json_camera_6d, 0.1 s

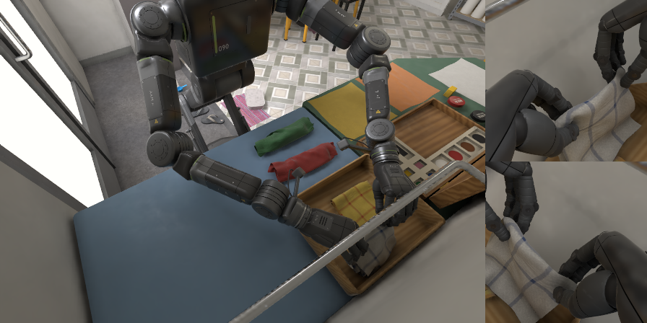R 256 196 540, 60 68 42, 65 -10 -76, 2, tips 16 39 124, 21 56 125, 4 56 125, -13 50 122, -27 52 109. L 344 142 568, -2 97 23, 5 -23 97, 2, tips 17 -40 123, 21 -57 126, 4 -56 125, -13 -51 121, -28 -53 109. Base. Camera 663, -2 -57 -82
{"right": {"position": [0.256, 0.196, 0.540], "rotation": [0.467, -0.730, 0.499, 0.646, -0.103, -0.756], "gripper": 0.002, "thumb": [0.016, 0.039, 0.124], "index": [0.021, 0.056, 0.125], "middle": [0.004, 0.056, 0.125], "ring": [-0.013, 0.050, 0.122], "little": [-0.027, 0.052, 0.109]}, "left": {"position": [0.344, 0.142, 0.568], "rotation": [-0.998, -0.035, 0.045, 0.052, -0.227, 0.973], "gripper": 0.002, "thumb": [0.017, -0.040, 0.123], "index": [0.021, -0.057, 0.126], "middle": [0.004, -0.056, 0.125], "ring": [-0.013, -0.051, 0.121], "little": [-0.028, -0.053, 0.109]}, "base": [0.000, 0.000, 0.000]}

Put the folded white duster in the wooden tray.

{"right": {"position": [0.251, 0.194, 0.556], "rotation": [0.475, -0.730, 0.492, 0.660, -0.074, -0.748], "gripper": 0.000, "thumb": [0.016, 0.045, 0.122], "index": [0.021, 0.051, 0.124], "middle": [0.004, 0.053, 0.124], "ring": [-0.013, 0.050, 0.122], "little": [-0.027, 0.052, 0.109]}, "left": {"position": [0.340, 0.139, 0.585], "rotation": [-0.999, -0.019, 0.037, 0.041, -0.265, 0.963], "gripper": 0.000, "thumb": [0.016, -0.051, 0.119], "index": [0.021, -0.049, 0.122], "middle": [0.004, -0.052, 0.123], "ring": [-0.013, -0.050, 0.121], "little": [-0.027, -0.053, 0.109]}, "base": [0.000, 0.000, 0.000]}
